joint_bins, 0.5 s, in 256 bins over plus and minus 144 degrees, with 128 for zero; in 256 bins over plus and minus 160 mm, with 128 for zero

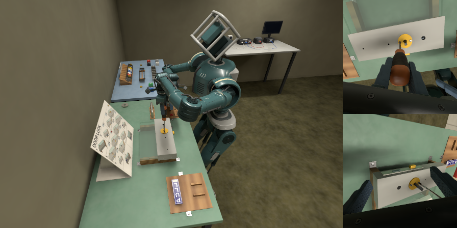R joints 63 40 -73 139 -107 72 -104, 276 -10 172, 0 53 -85, -31 81 50, 110. L joints 107 42 -93 120 105 -91 -126, 366 136 262, 0 1 -100, -40 -92 -1, 28. Torso joints 434. Base. Camera 429 1019 887, -10 -80 -59, -99 13 -1

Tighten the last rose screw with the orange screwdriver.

127 130 131 127 134 126 130 162 129 128 128 128 129 128 132 0 128 128 128 128
